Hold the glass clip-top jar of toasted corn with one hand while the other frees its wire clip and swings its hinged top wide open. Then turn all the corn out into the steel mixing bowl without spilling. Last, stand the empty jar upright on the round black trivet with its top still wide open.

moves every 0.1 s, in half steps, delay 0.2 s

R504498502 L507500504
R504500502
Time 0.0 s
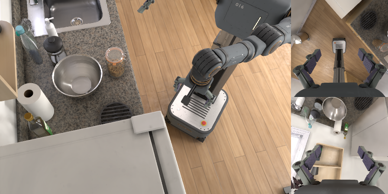C564 R496695443438570465558511419106e525691535 L553715351500600500414500552106e617685395

R500506500499500493500
R493518496500502484500
R484534491498504470500
R475552487499508456500
R467570485497510442500
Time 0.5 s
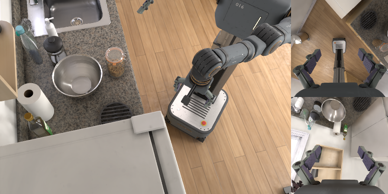C564 R496696443441573465558508419106e523693534 L553715351500600500414500552106e617685395

R461588484497514430500
R459604487495520417500
R456622492495526409500e472540467
R454636500493532403500e474548468
R451650510493538399500e480556473
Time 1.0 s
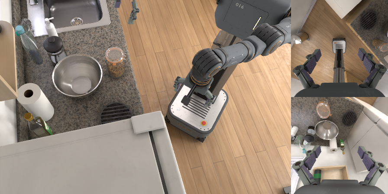C564 R487715439482593467545478414106e518699527 L553715351500600500414500552106e617685395

R451660523492546398500e483566477
R451668540492554398500e488574484
R452674558492562402500e494578490
R454676580493568408500e501580498
R457676600496574416500
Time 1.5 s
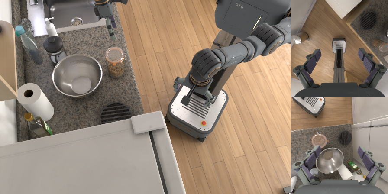C564 R476747442536583458492458410106e514712522 L553715351501600500414500552106e617685394

R461670618499576427500
R470658631502576437500
R477644640503572447500
R485626642507566458500
R493606635507558465500
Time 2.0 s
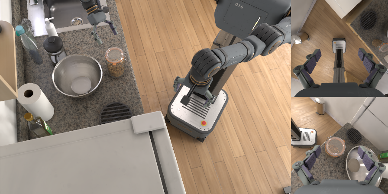C564 R467778462547560435435474428106e516724524 L553715351501600500414500552106e617685394

R499584620509548475500
R502560597508538481500
R506538569506526489500
R507520538506516494500
hold
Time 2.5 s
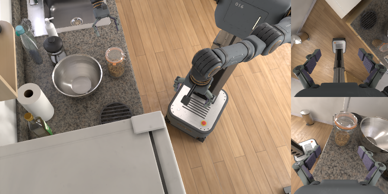C564 R465799488532554422409494458106e521734527 L553715351501600500414500552106e617685394

hold
hold
hold
hold
hold
hold
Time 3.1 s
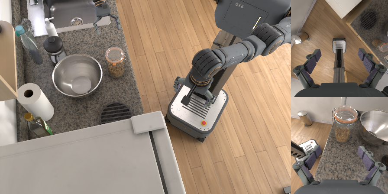C564 R465800490530555422408495461106e522734528 L553715351501600500414500552106e617685394

R510498494496502498500
R515504485494508494500
R522524468490514493500
R527544451487522491500
R532564433483526489500
R534574421481530490500
R532576415482530490500
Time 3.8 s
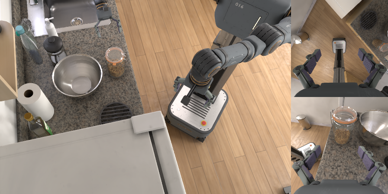C564 R466804486527550418406497467106e523736530 L553715351501600500414500552106e617685394

R530568419485526494500
R524550435490520497500
R516534454494514499500
R511516476497508501500
R506506489
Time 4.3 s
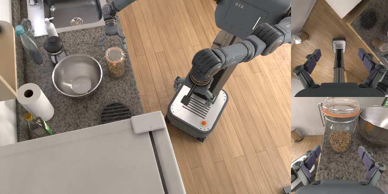C564 R472819469513539409401500486106e531749529 L553715351501600500414500552106e617685394

hold
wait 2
R504496500
hold
R505498496
R504502488500498500500
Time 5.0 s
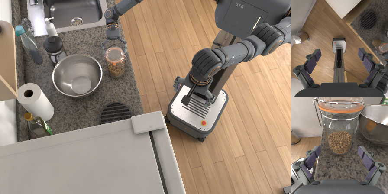C564 R473821467511538408401500488106e531750529 L553715351501600500414500552106e617685394

R505506473
R507510458500496500500
R508510447
R509506446
R511502447
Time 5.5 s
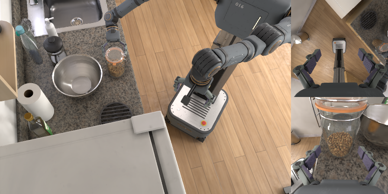C564 R473822461513538408401500486106e531753526 L553715351501600500414500552106e617685394

R510498453502500501500
R509496457
R509496462
R509496466
R508496473
